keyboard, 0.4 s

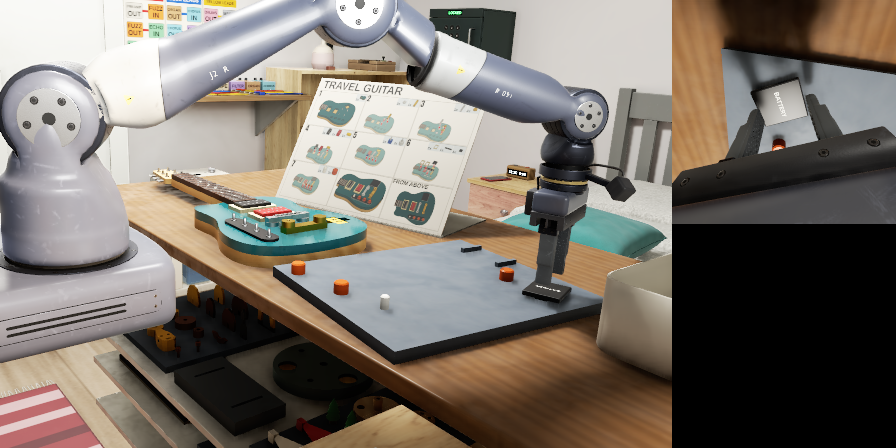R 322 297 891, -1 100 -1, -57 -1 -82, 52. Base. Camera 354, 1 26 97, 100 -4 0

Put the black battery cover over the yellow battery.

> f1
